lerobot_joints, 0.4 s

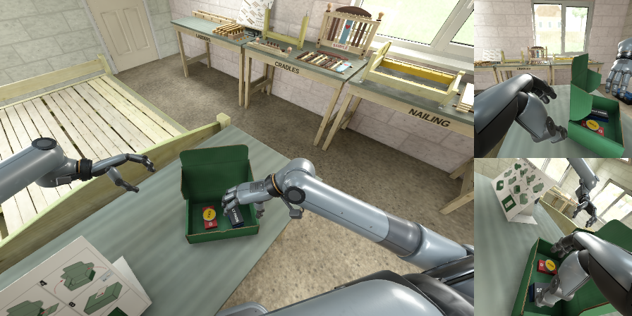R joints -3 54 -25 135 68 -55 -27, 391 -109 943, 0 19 -98, 34 92 18, 86, tips 17 -5 123, 28 98 125, 6 98 125, -17 98 121. L joints 45 66 -55 82 146 -55 -44, 560 177 997, -31 -60 -73, -67 68 -28, 60, tips 17 -9 124, 27 -85 125, 6 -86 125, -16 -85 121. Torso joints 752. Base. Head -15 48. Camera 126 -20 1505, 65 -17 -74, -26 -97 0
{"right_j1.pos": -3.1, "right_j2.pos": 54.3, "right_j3.pos": -25.4, "right_j4.pos": 134.6, "right_j5.pos": 68.5, "right_j6.pos": -55.2, "right_j7.pos": -26.6, "right_grip.pos": 90, "right_thumb_x.pos": 16.8, "right_thumb_y.pos": -4.6, "right_thumb_z.pos": 123.5, "right_index_x.pos": 28.2, "right_index_y.pos": 97.6, "right_index_z.pos": 124.9, "right_middle_x.pos": 5.6, "right_middle_y.pos": 98.3, "right_middle_z.pos": 124.7, "right_ring_x.pos": -17.2, "right_ring_y.pos": 97.7, "right_ring_z.pos": 120.9, "left_j1.pos": 45.5, "left_j2.pos": 65.8, "left_j3.pos": -54.8, "left_j4.pos": 82.4, "left_j5.pos": 146.5, "left_j6.pos": -54.6, "left_j7.pos": -44.3, "left_grip.pos": 63, "left_thumb_x.pos": 16.6, "left_thumb_y.pos": -8.5, "left_thumb_z.pos": 123.7, "left_index_x.pos": 27.0, "left_index_y.pos": -84.9, "left_index_z.pos": 125.2, "left_middle_x.pos": 5.6, "left_middle_y.pos": -85.5, "left_middle_z.pos": 124.6, "left_ring_x.pos": -16.0, "left_ring_y.pos": -85.0, "left_ring_z.pos": 120.9, "t1.pos": 752.0, "forward.pos": 0.0, "left.pos": 0.0, "turn_left.pos": 0.0, "pan.pos": -14.9, "tilt.pos": 48.1}

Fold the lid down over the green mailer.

{"right_j1.pos": -3.2, "right_j2.pos": 54.4, "right_j3.pos": -25.2, "right_j4.pos": 134.5, "right_j5.pos": 68.9, "right_j6.pos": -55.1, "right_j7.pos": -26.9, "right_grip.pos": 90, "right_thumb_x.pos": 17.2, "right_thumb_y.pos": -4.1, "right_thumb_z.pos": 123.5, "right_index_x.pos": 28.3, "right_index_y.pos": 98.0, "right_index_z.pos": 125.1, "right_middle_x.pos": 5.6, "right_middle_y.pos": 98.5, "right_middle_z.pos": 124.8, "right_ring_x.pos": -17.1, "right_ring_y.pos": 97.9, "right_ring_z.pos": 120.9, "left_j1.pos": 45.6, "left_j2.pos": 65.8, "left_j3.pos": -54.9, "left_j4.pos": 82.5, "left_j5.pos": 146.3, "left_j6.pos": -54.4, "left_j7.pos": -44.1, "left_grip.pos": 63, "left_thumb_x.pos": 16.7, "left_thumb_y.pos": -8.0, "left_thumb_z.pos": 123.6, "left_index_x.pos": 26.9, "left_index_y.pos": -85.5, "left_index_z.pos": 124.8, "left_middle_x.pos": 5.6, "left_middle_y.pos": -86.0, "left_middle_z.pos": 124.6, "left_ring_x.pos": -16.1, "left_ring_y.pos": -84.9, "left_ring_z.pos": 120.9, "t1.pos": 752.0, "forward.pos": 0.0, "left.pos": 0.0, "turn_left.pos": -1.1, "pan.pos": -14.9, "tilt.pos": 48.1}
